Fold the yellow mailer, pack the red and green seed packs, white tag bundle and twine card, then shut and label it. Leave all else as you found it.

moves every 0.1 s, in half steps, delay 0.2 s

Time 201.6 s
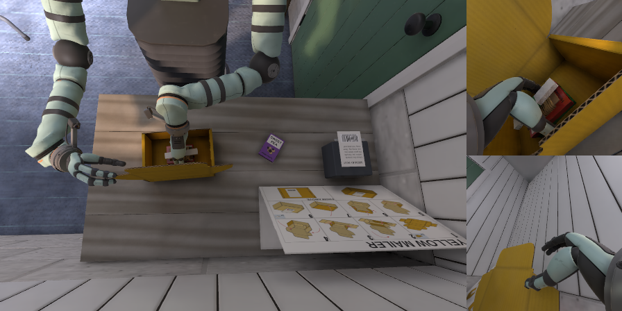C578 R446631267597520490512416447061t513503605i518576606m504576605e398653353 L470682287500600498490502599081t513511603i518411604m504410605e533647347

R530498506476498503500 Lm500500502
R512498507468496504500
R504498508464496504500
R502498508464496504500
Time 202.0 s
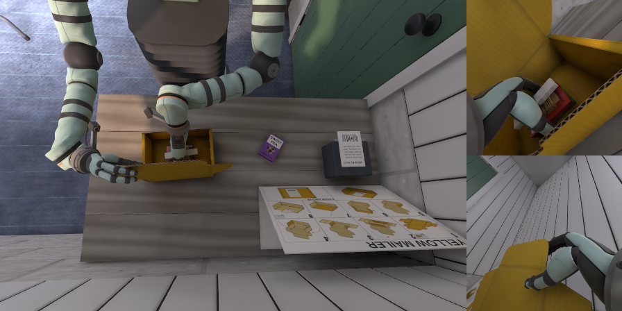C578 R453631268597520488514408464061t513503605i518576606m504576605e403652351 L470681287500600498490502599081t513511603i518411604m504411606e533647347

R500500508466498506500i500500499
R503498510466498506500m500499500
R503500512464498504500t499509500i500495500m500497500
R503502512464500504500t498517499i500490500m500494499
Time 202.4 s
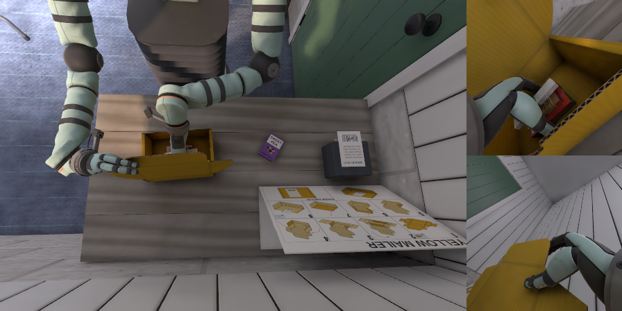C578 R454631269597520484518402490061t515502605i517576605m504576605e405649348 L470681287500600498490502599081t513511603i518411604m503411606e533647347

R505504512464500506500t497516499m500495500 Lm500499500
R507506512464500506500t496509500i501494501m500499500 Lm500501500
R507510512462500506500t495501500i501498501
R509514511462500508500t495497500i501499501m500503500
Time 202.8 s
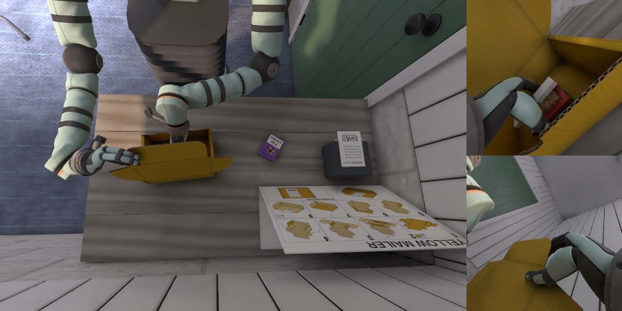C578 R453633272596518479521404516046t518513605i516572605m504571605e405648346 L470682287500600498489502599081t513510603i518411604m502408605e533647347

R509520509465500510500t495494500i501500500 Lm501504501
R510528507467500510500t495493500i501499500m500501500 Lm502505501
R512548505482502507500t496487499i502503500m500504500
R510562501500506502500t496487499i502504500m500505500 Lm502506501
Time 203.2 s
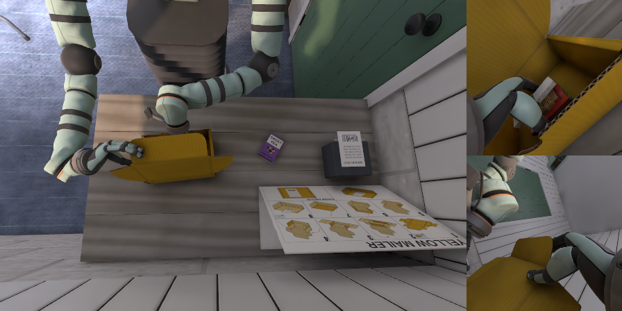C578 R454637274595517475526413541051t516512605i516576605m504574605e406646344 L470682287500600498489502599081t513510603i518411604m502407605e533647347

R508542502t498489499m500505500
R506518502t499495500 Lm502507501
Rt500499500i502494502 Lt500500499m502507502
Ri502493502m501496501 Lm502508502
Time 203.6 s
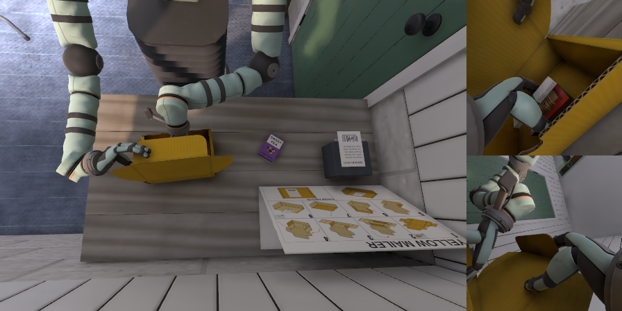C578 R454645274595516473526412540072t513499604i517585604m503583604e407647345 L470682287500600498489502599081t513510603i518411604m503408604e533647347

Ri502491502m501495501 Lm502508502
Ri502490502m501494501 Lt500499500m502509502
Ri502490502m501493501 Lt500499501
Ri501490502m501493501 Lm502509502
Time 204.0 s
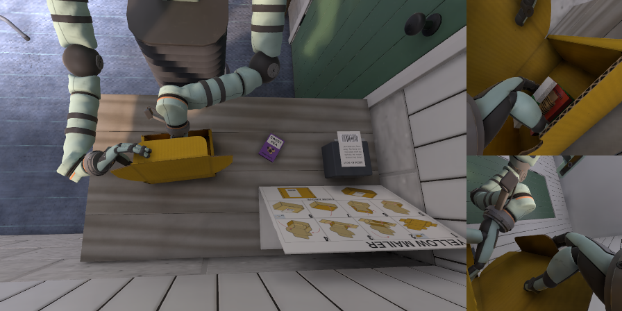C578 R454645274595516472527412540071t513499604i518583605m503582605e406647345 L470682287500600498489502599081t513510602i518411604m503408604e533647347

Ri501490502 Lt500499501m502510502
R496500502t500498500i501493501m501495500 Lt500501500
R466490508 Lt500501500m502510502
R443484512500500506500t500506500i500499500m500499500 Lm502511502
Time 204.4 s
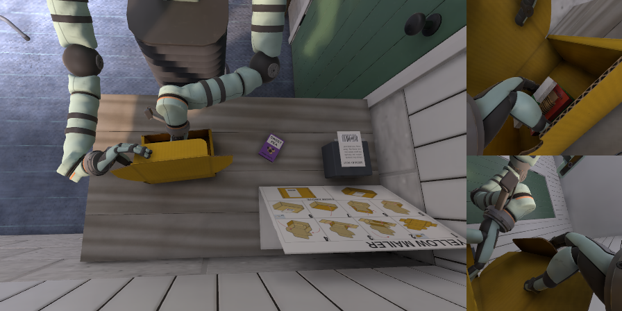C578 R454645274595516472527413541068t513499604i519579606m504580605e406647345 L470682286500600498489502599081t513510603i518411604m504409605e533647347

R452484509493496516500t500506500i499502500m499502500
R472484506488494527500t500506500 Lt500499500
R480484505488492531500t500506500i499501500 Lm501510502
R482484505488492533500t500503500m500500499 L500492504t500491502i500508501m500508501
